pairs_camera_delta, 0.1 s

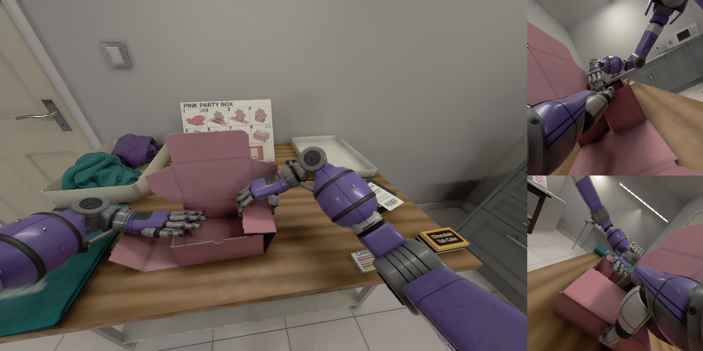R -26 111 516, -32 79 51, -93 -17 -32, 66, tips 15 4 125, 21 88 125, 5 81 124, -13 89 122. L -244 194 503, 51 74 45, -85 52 11, 27, tips 51 -105 74, 27 -140 101, 5 -153 102, -18 -147 95. Base. Camera 463, 0 -81 -58

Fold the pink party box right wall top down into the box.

R: position x=-5 y=+7 z=+6 rotation rx=-0.5 ry=-0.6 rz=+0.8 grip=-16 thumb thumb_x=+3 thumb_y=+44 thumb_z=-6 index index_x=-1 index_y=-22 index_z=-1 middle middle_x=-1 middle_y=-7 middle_z=-1 ring ring_x=+0 ring_y=-7 ring_z=+0 | L: position x=-1 y=+14 z=+7 rotation rx=-1.7 ry=-0.8 rz=+1.2 grip=+2 thumb thumb_x=+0 thumb_y=+1 thumb_z=+2 index index_x=+1 index_y=-3 index_z=-4 middle middle_x=+0 middle_y=+0 middle_z=+0 ring ring_x=-1 ring_y=+7 ring_z=+8 | base forward=+0 left=+0 turn_left=+0.0
